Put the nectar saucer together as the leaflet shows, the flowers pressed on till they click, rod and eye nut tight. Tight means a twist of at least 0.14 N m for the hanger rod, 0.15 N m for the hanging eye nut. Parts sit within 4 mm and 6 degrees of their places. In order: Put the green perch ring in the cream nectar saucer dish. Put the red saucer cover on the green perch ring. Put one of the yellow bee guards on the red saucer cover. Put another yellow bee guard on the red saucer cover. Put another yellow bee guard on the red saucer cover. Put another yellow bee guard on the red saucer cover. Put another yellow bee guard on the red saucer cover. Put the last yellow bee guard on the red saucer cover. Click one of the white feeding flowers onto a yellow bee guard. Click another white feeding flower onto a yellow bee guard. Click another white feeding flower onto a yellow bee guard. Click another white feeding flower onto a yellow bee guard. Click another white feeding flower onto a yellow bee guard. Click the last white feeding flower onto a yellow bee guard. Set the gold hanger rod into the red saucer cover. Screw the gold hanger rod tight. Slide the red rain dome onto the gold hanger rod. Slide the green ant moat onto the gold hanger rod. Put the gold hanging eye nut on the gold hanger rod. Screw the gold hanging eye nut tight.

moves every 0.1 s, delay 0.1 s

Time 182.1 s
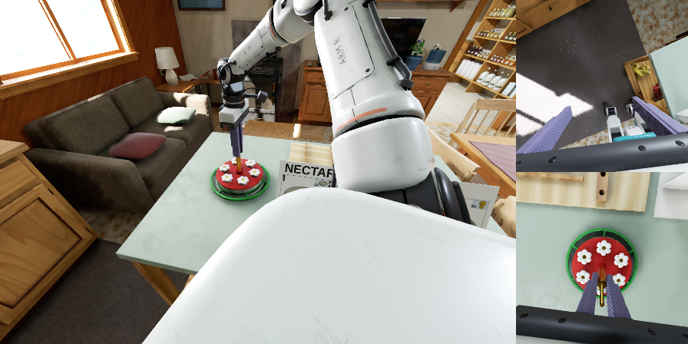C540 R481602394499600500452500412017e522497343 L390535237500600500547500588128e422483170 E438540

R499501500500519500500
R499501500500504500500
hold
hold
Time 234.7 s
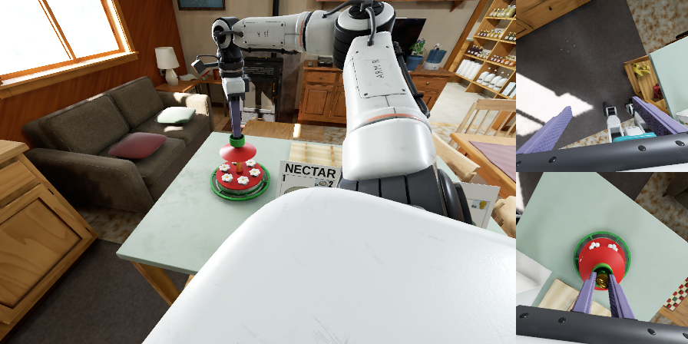C540 R481582394500600500477500597026e542513351 L390535237500600500547500588128e422483170 E438540

R500500500500521500500
R500500500500540500500e500499500
R500500500500548500500
R500500500500549500500
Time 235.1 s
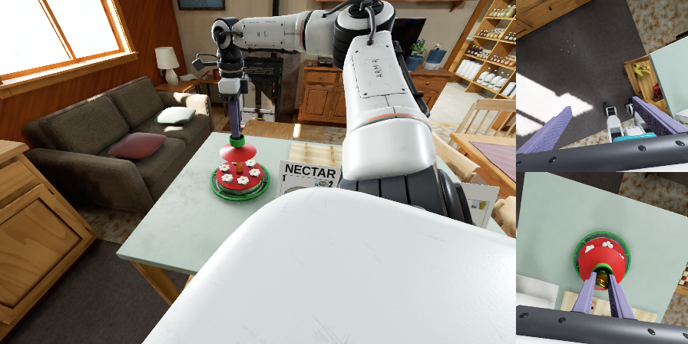C540 R481582394500600500526500596026e542512350 L390535237500600500547500588128e422483170 E438540

R500500500500549500500
R500500500500550500500
R500501500500550500500
R500501500500549500500
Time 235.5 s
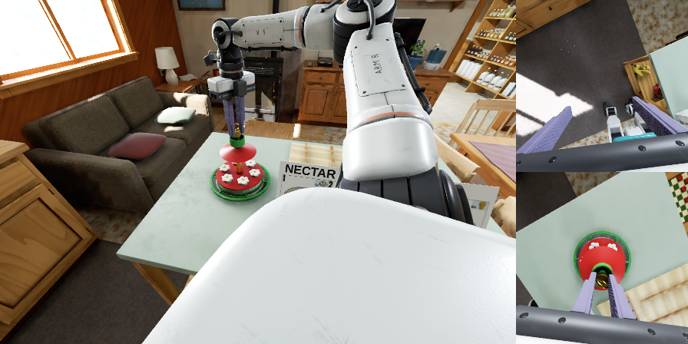C540 R481582394500600500585500552026e541509349 L390535237500600500547500588128e422484170 E438540

R500501500500549500500e499496498
R500501500500549500500
R500501500500549500500
R500501500500550500500
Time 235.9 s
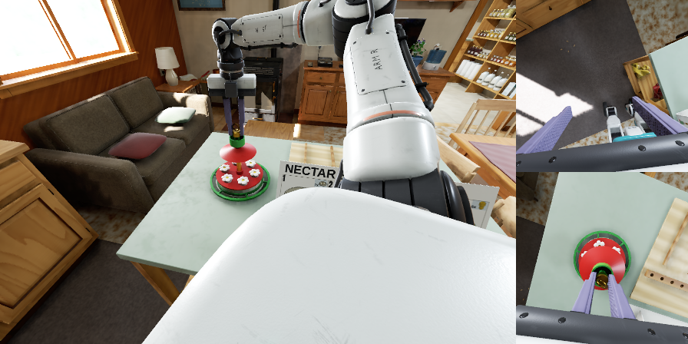C540 R481582394500600500598500480026e539506348 L390535236500600500547500588128e422484170 E438540

R500501500500550500500
R500501500500549500500
R500501500500549500500e496494497
R500501500500549500500
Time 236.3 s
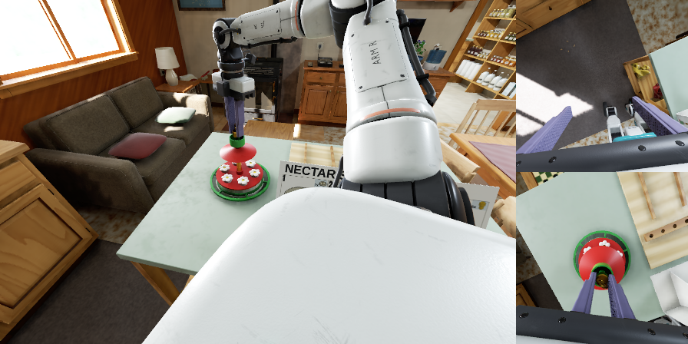C540 R481582394500600500558500418026e538503346 L390535237500600500547500588128e422483170 E438540

R500501500500549500500
R500501500500550499500
R500501500500550500500
R500501500500546500500
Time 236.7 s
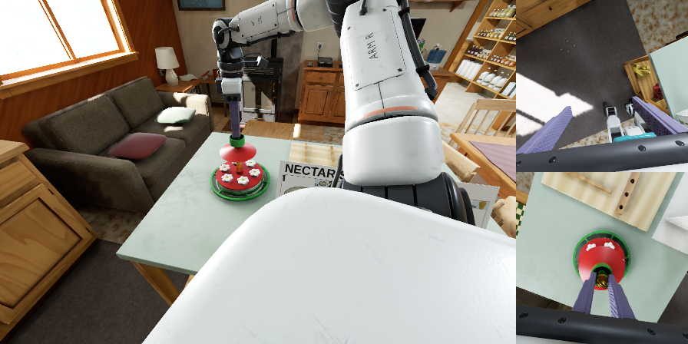C540 R481582394499600500486500401026e535498344 L390535237500600500547500588128e422483170 E438540

R500501500500528499500
hold
R500501500500501500500
hold
